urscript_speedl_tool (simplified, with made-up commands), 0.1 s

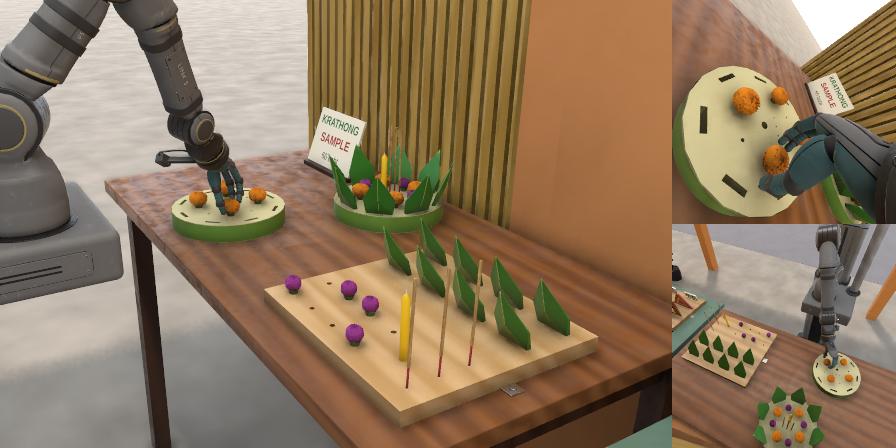R -208 469 1317, 14 99 2, 25 -5 97, 46, tips 13 10 104, 18 68 105, 4 68 106. Base. Camera 507, 0 36 93, 100 0 0

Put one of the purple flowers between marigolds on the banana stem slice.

speedl(in_tool([-0.007, 0.003, -0.049, 0.00, 0.00, 0.00]), a=5)
rq_move(109)
set_thumb([0.000, 0.000, 0.000])
set_index([0.000, 0.000, 0.000])
set_middle([0.000, 0.000, 0.000])
set_base([0.000, 0.000, 0.00])
